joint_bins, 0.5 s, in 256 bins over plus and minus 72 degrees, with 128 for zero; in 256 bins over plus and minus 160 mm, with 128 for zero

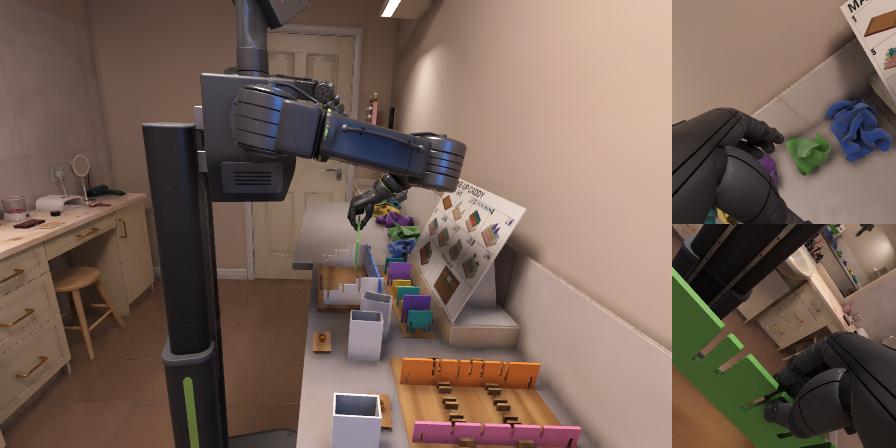R joints 79 7 -98 87 123 -72 -99, 341 103 208, -4 18 -98, -97 23 8, 0, tips 13 33 104, 21 45 105, 5 44 105, -8 36 47, -18 35 43. L joints 41 119 -35 126 99 -50 23, 388 418 417, 0 0 -100, -100 0 0, 81, tips 13 10 103, 18 -89 104, 3 -89 105, -11 -90 102, -24 -88 86. Torso joints 932. Base. Camera 56 -761 497, 23 93 -30, 97 -23 4

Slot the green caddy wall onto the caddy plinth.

129 123 123 121 132 129 122 0 128 128 128 128 128 128 128 128 128 128 128 128 128 128 128 128 128 128 128 128 128 128 255 128 128 128 128 128 128 128 128 128 128 128 128 128 128 128 128 128 128 128
